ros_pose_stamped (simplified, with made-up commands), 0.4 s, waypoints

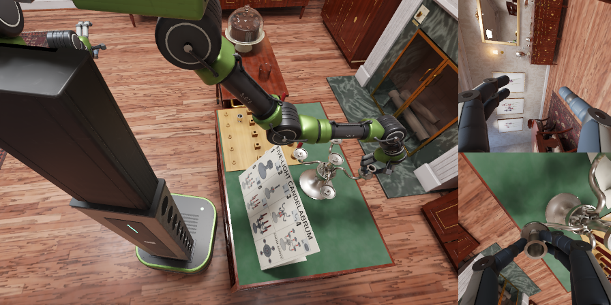R 148 -860 1019, 1 4 -100, 21 98 4, 19, tips 0 -19 144, 12 15 145, -12 19 146. L 501 325 1233, 95 24 -18, -17 -4 -98, 80, tips 0 49 146, 12 -48 147, -12 -48 147. Base. Camera -347 -345 1817, 53 5 -85, 12 -99 2
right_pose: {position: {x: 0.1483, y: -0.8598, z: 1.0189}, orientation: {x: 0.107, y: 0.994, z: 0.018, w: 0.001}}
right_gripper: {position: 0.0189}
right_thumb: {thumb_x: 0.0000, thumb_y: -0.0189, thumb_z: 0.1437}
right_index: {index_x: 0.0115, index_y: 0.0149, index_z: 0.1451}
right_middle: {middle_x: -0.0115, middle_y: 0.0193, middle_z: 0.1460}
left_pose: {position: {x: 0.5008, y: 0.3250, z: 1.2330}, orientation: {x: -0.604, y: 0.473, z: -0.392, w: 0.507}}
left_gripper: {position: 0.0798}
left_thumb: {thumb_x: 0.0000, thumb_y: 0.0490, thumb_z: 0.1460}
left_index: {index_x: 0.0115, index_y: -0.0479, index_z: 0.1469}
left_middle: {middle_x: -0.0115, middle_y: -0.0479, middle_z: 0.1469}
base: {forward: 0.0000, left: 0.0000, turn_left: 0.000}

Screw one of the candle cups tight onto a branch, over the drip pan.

right_pose: {position: {x: 0.1471, y: -0.8602, z: 1.0191}, orientation: {x: 0.511, y: 0.859, z: 0.015, w: -0.007}}
right_gripper: {position: 0.0046}
right_thumb: {thumb_x: 0.0000, thumb_y: -0.0083, thumb_z: 0.1400}
right_index: {index_x: 0.0115, index_y: 0.0070, index_z: 0.1422}
right_middle: {middle_x: -0.0115, middle_y: 0.0084, middle_z: 0.1421}
left_pose: {position: {x: 0.5013, y: 0.3253, z: 1.2327}, orientation: {x: -0.605, y: 0.473, z: -0.393, w: 0.506}}
left_gripper: {position: 0.0799}
left_thumb: {thumb_x: 0.0000, thumb_y: 0.0492, thumb_z: 0.1460}
left_index: {index_x: 0.0115, index_y: -0.0479, index_z: 0.1465}
left_middle: {middle_x: -0.0115, middle_y: -0.0479, middle_z: 0.1465}
base: {forward: -0.0002, left: 0.0000, turn_left: 0.000}
